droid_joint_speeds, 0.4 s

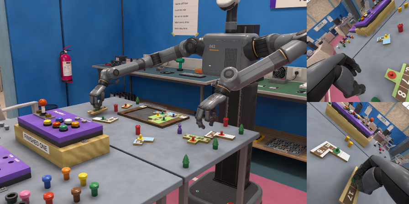R joints 4 71 -10 78 84 -43 -17, 545 -598 46, 4 1 -100, 100 8 4, 0, tips 15 40 122, 24 57 126, 6 47 120, -13 40 62. L joints 82 75 -104 116 45 -34 68, 592 173 120, 0 -1 -100, -94 33 -1, 35, tips 17 -21 123, 26 -73 125, 6 -72 125, -13 -40 66. Torso joints 643. Base. Camera 1618 741 511, -74 -62 -25, -64 77 0

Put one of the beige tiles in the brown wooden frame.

[-0.57, 0.27, 0.52, 0.47, 0.57, -0.19, -0.51, 1.00, 0.001, -0.002, 0.003, 0.000, -0.004, -0.002, 0.000, -0.005, -0.003, 0.000, 0.000, -0.006, -0.01, -0.01, 0.00, -0.01, -0.01, 0.00, 0.00, 0.64, 0.000, 0.000, 0.000, 0.000, 0.000, 0.000, 0.000, 0.000, 0.000, 0.000, 0.000, 0.000, 0.003, 0.000, 0.000, 0.000]
